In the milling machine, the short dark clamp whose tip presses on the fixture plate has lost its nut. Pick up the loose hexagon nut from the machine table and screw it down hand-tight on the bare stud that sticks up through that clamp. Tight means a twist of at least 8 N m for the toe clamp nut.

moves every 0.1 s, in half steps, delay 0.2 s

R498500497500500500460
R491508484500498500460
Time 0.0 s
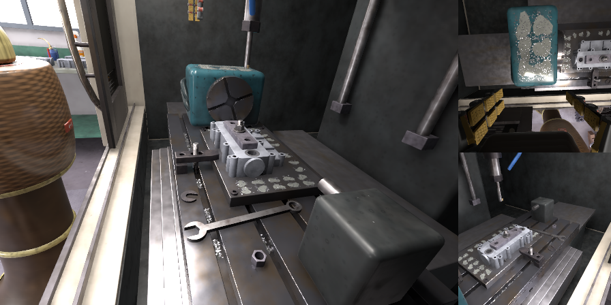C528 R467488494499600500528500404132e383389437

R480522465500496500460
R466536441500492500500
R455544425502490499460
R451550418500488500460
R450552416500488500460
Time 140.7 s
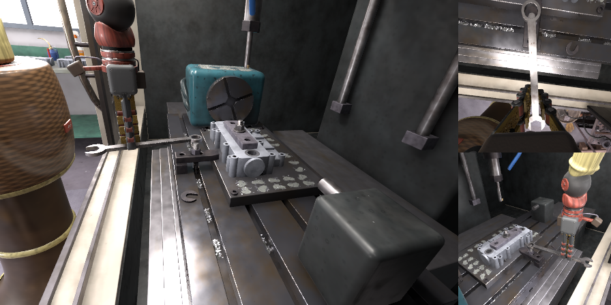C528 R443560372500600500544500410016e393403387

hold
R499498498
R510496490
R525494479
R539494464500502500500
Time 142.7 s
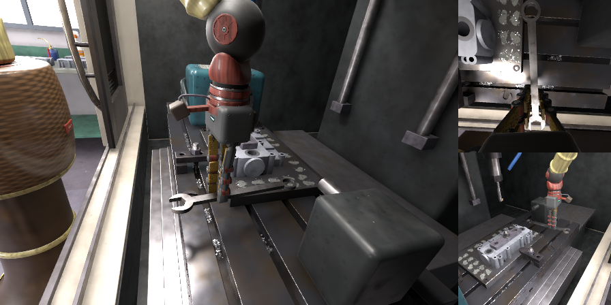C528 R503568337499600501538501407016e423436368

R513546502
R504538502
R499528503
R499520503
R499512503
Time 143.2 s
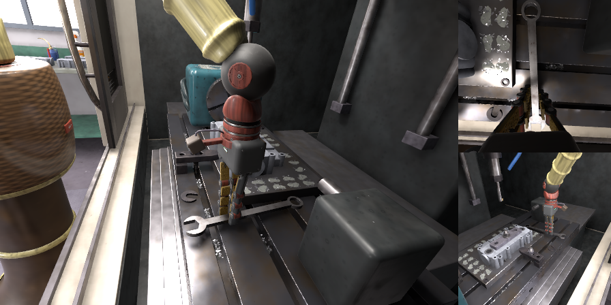C528 R508581336500600500538500407016e429450366

R498506501
hold
hold
R497498502
hold
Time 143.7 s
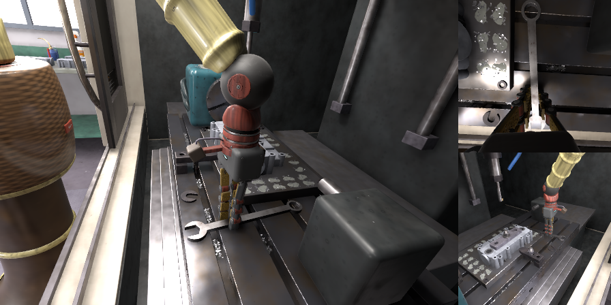C528 R508583336500600500538500407016e430452366

hold
hold
R497500502500500500518
hold
hold
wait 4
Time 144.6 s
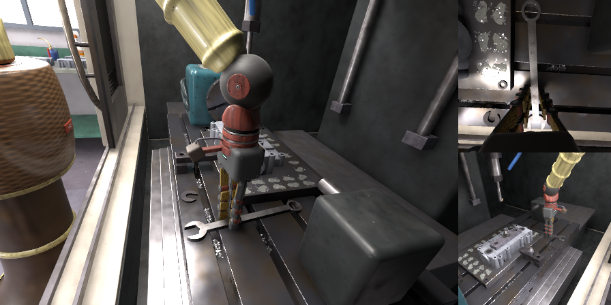C528 R508583336500600500538500407023e430452366

hold
R497492499
R497476499
R494454501
R490436503
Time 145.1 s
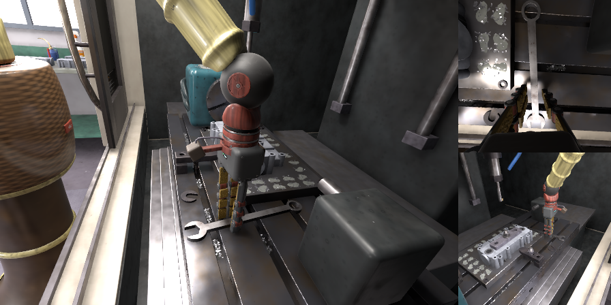C528 R508582336500600500538500407034e429452366

R474426503
R452422500
R429430501
R413444501
R406456501
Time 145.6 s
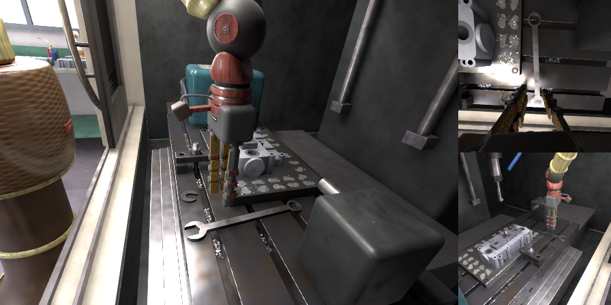C528 R501564336501600500538500407034e423436368

R403460500
R413466501
R434474501
R458484503
R482494501
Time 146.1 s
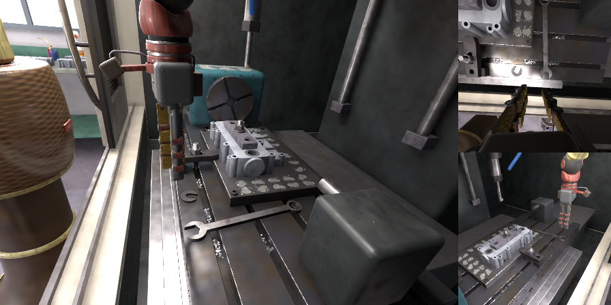C528 R477552337501600500538500407034e407416369

hold
hold
hold
hold
hold
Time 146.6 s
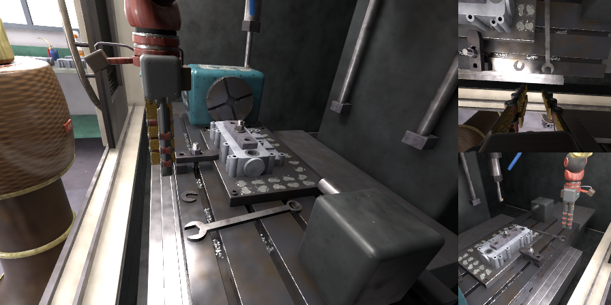C528 R474551337500600500538500407034e404413370

hold
hold
hold
hold
hold
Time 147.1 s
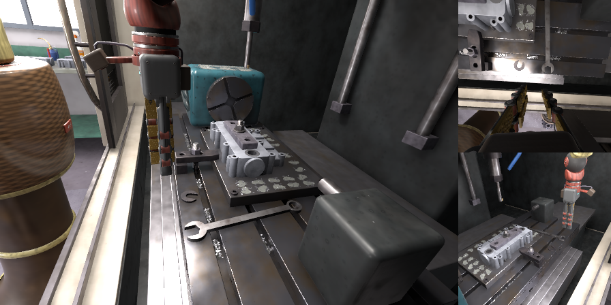C528 R474551337500600500538500407034e404413370

hold
hold
hold
hold
hold
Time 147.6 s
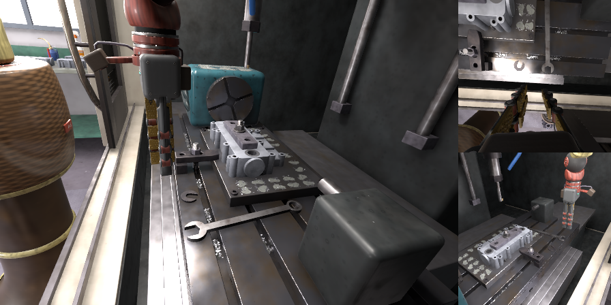C528 R474551337500600500538500407034e404413370

done
